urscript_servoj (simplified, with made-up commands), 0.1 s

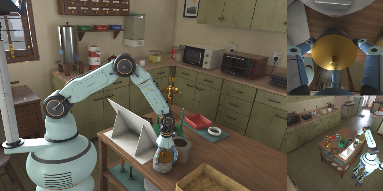R joints 99 52 95 8 34 69, -102 -531 76, 0 1 -100, -100 -9 0, 102, tips 0 -61 147, 50 28 147, -50 29 147. Torso joints 313. Base. Camera -1024 -188 846, 90 -21 -38, -20 -98 5
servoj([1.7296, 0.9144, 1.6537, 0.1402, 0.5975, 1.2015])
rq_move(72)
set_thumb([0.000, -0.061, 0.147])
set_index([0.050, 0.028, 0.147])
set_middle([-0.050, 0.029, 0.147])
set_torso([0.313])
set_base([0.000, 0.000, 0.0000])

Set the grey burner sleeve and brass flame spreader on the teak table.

servoj([1.7294, 0.9137, 1.6550, 0.1400, 0.5963, 1.2013])
rq_move(62)
set_thumb([0.000, -0.065, 0.147])
set_index([0.053, 0.030, 0.147])
set_middle([-0.054, 0.030, 0.146])
set_base([0.000, 0.000, -0.0002])
